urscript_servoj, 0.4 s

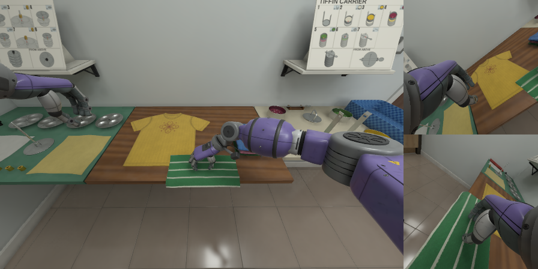R joints 97 28 -95 79 107 -46 -53, 506 -5 830, 0 1 -100, -1 100 1, 44, tips 15 17 124, 21 76 126, 4 76 125, -13 77 122. L joints 88 86 -43 124 76 -70 34, 467 330 1123, 14 -1 -99, -99 8 -14, 24, tips 15 -27 124, 21 -66 125, 4 -66 125, -13 -67 122. Torso joints 442. Base. Head 0 42. Camera 166 0 1332, 74 0 -67, 0 -100 0
servoj([1.6855, 0.4881, -1.6647, 1.3715, 1.8640, -0.8079, -0.9291]) # right
rq_move(139) # right
set_thumb([0.015, 0.017, 0.124]) # right
set_index([0.021, 0.076, 0.126]) # right
set_middle([0.004, 0.076, 0.125]) # right
set_ring([-0.013, 0.077, 0.122]) # right
servoj([1.5446, 1.5036, -0.7509, 2.1614, 1.3186, -1.2266, 0.6014]) # left
rq_move(192) # left
set_thumb([0.015, -0.027, 0.124]) # left
set_index([0.021, -0.066, 0.125]) # left
set_middle([0.004, -0.066, 0.125]) # left
set_ring([-0.013, -0.067, 0.122]) # left
set_torso([0.442])
set_base([0.000, 0.000, 0.0000])
set_head([0.0016, 0.7341])

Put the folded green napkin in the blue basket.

servoj([1.6538, 0.4700, -1.6584, 1.3311, 1.8622, -0.8003, -0.9608]) # right
rq_move(140) # right
set_thumb([0.015, 0.018, 0.124]) # right
